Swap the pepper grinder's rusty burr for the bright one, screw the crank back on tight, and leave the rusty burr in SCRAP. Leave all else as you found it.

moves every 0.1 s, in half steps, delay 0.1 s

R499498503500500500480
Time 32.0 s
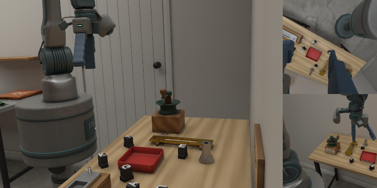C511 R455523478500600500513500599090e409419552

R502498505500492500500
R509498511500478500500
R528498523500462500500
R549502535500452500500
R572508549500446500500
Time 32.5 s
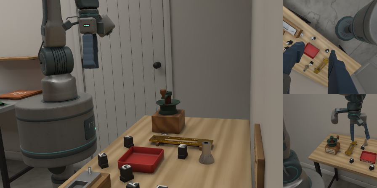C511 R461523482500600500489500599070e410419553

R585514558500440500500
R592520564502436499500
R594524563501434497500
R593528561501434497500
R591534562502436499500
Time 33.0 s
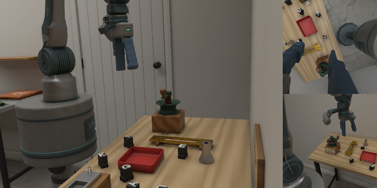C511 R483528496500600499442500582070e416420551

R590540563502440499500
R588546559501444497500
R577556553501450497500
R561568543501458497500
R538572527501472497500
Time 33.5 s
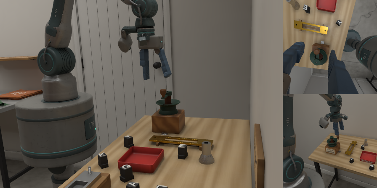C511 R506543511499600500409500540070e435425547

R516568512
R502552504
R496532502502500499500
R496514502
R498502501
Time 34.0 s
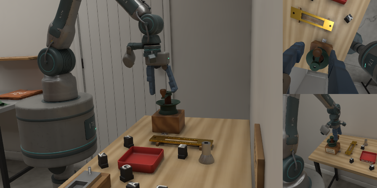C511 R508555513500600501406500535070e442428544

hold
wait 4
R497496503
hold
hold
hold
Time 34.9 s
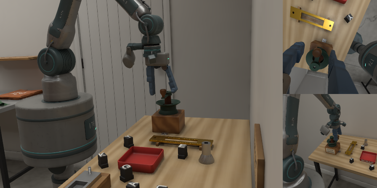C511 R508555513500600501406500535070e442428544

R520492487499500498475
R542488472
R553490461500498500500
R555494462
R568496480500496500500
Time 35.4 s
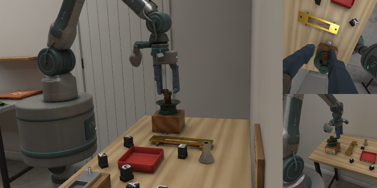C511 R517553507500600501406500534045e447431542

R583498509
R592498549497496499500
R585498582497496499500
R545496609499494498500
R499496619501494497500
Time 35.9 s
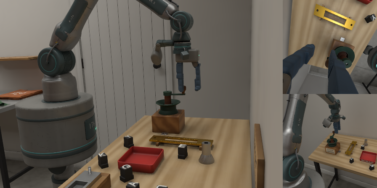C511 R538553519499600500405499531045e460438545

R451496630501494497500
R423496627
R400498580500496500500
R387498518501494502500
R389498453503494501500
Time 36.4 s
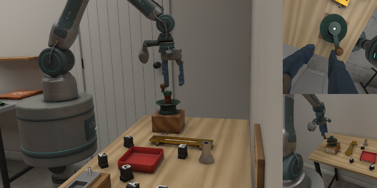C511 R522553543501600499404501527045e449430556

R407498415503496501500
R454498392503496501500
R501498385501496502500
R549498375499496503500
R579500377498496501500
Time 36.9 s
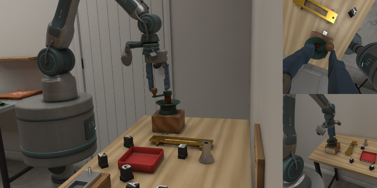C511 R511553516500600501402500522045e443428545

R600500420498494501500
R607498480497494499500
R605496547
R587496590497496499500
R542496613497494499500
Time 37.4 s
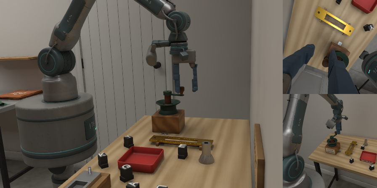C511 R535553512499600501402499519045e457438540

R496496618499494498500
R446496623501496497500
R413496618501496497500
R392498577502494499500
R386498520
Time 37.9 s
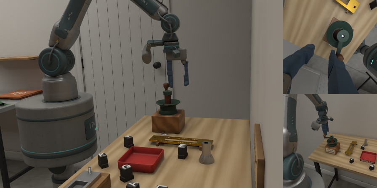C511 R526553541501600499401501514045e452432554

R396498454503496501500
R413498410501496502500
R456498388501494502500
R503500385
R554498381499496503500
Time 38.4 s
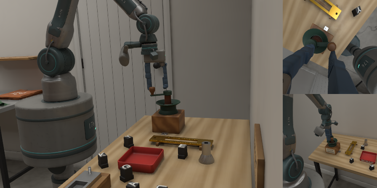C511 R507553525501600501400501509045e438425551

R587498386499496503500
R607498426498494501500
R611498479497494499500
R602496546
R581496593497496497500
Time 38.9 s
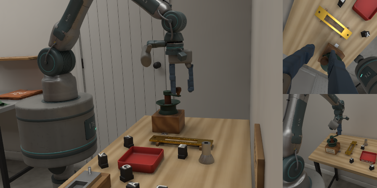C511 R533553509499600501400499505045e458438540

R538498614499494498500
R491498616499494498500
R440496615501496497500
R405496611501496497500
R383496572502494499500
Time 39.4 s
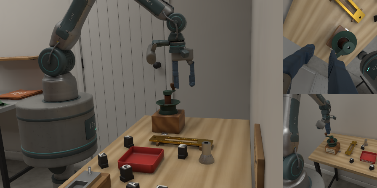C511 R532553536500600500400500501045e456435551

R383498522
R397498456503496501500
R420500409501496502500
R462500386501494502500
R506498386
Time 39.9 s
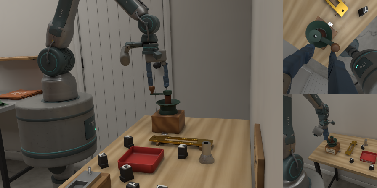C511 R507553528501600501400501496045e438425551

R559498386499496503500
R596498396499494503500
R616498431498494501500
R615498479497496499500
R599496545497496497500
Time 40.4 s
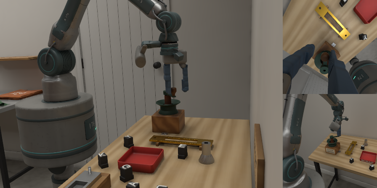C511 R526553507499600502400499492045e452434540

R576496595497496497500
R533496619499494498500
R489496617
R436496607501496497500
R397496599501494497500
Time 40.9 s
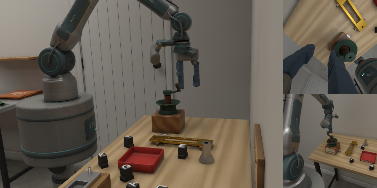C511 R534553533500600500401500488045e456435551

R376498566
R376498523501496502500
R398498458501496502500
R423498407501494502500
R468500380501494502500
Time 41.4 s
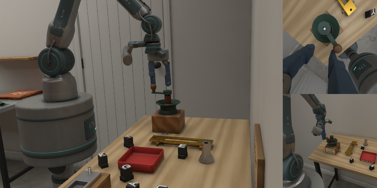C511 R507553533501600500401501483045e438425553

R509500382501496502500
R548500406501496502500
R566500431
R564502456498498501500
R548502470497498499500
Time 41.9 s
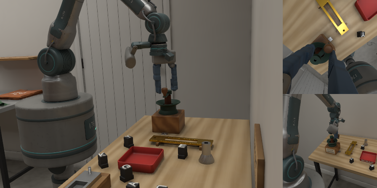C511 R516553512500600502402500480045e445430544

R527500481
R513498490
hold
hold
hold
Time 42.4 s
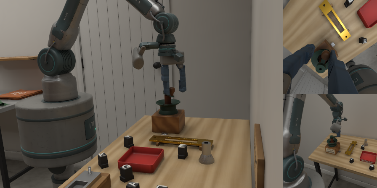C511 R522554509500600501402500479045e451433541

R499498503500500500460
R499498503500500500460
R498498501500500500460
R498496501500500500460
R498496501500500500477
hold
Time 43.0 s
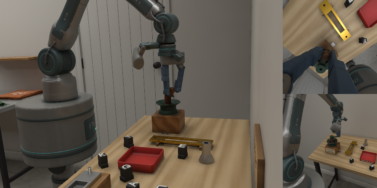C511 R522554509500600501402500479023e451433541

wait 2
R499494503
R499488503
R498478501
R499470503500502500500
R512470512500512500500
R530480524500526500500
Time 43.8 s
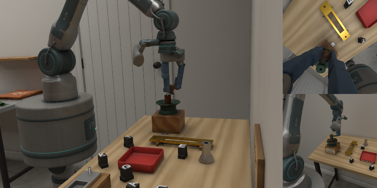C511 R522551508500600501402500479023e450433542

R554508537500538500500
R570536548500544500500
R576558552499550498500
R573566551499554498500
R567572547499556498500
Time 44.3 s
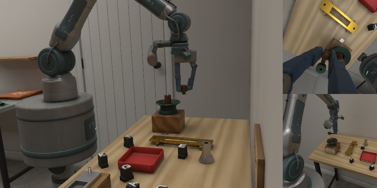C511 R538557519499600500402499518023e464441544

R563576544501556497500
R560584541501554497500
R554586537501548497500
R539584529499542498500
R525576517499534498500
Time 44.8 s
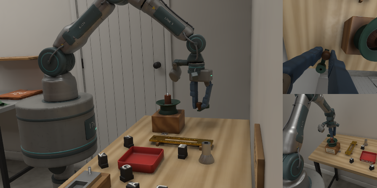C511 R554579529499600500420499561023e481457546

R510554508501520497500
R501534502501506497500
R497514499
R497508499499500498514
R498502501
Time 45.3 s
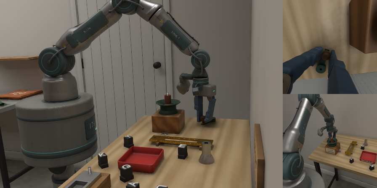C511 R556590531500600500428500570023e485463546

hold
hold
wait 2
R496494502
R495486502
R495460504
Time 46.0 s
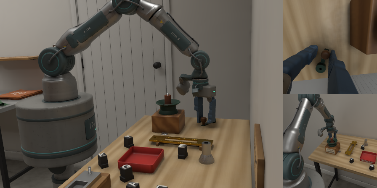C511 R556591531500600500429500570037e485463546

R495434502500500500508
R487408499500504500500
R472396497500510500500
R450394496500516500500
R432404495501520502500
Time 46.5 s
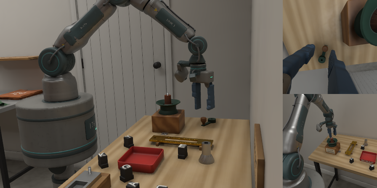C511 R553573531501600500431501572045e477452548

R416418494501520502500
R408430491501522502500
R399442490499522503500
R400456492499520503500
R419480495500516500500
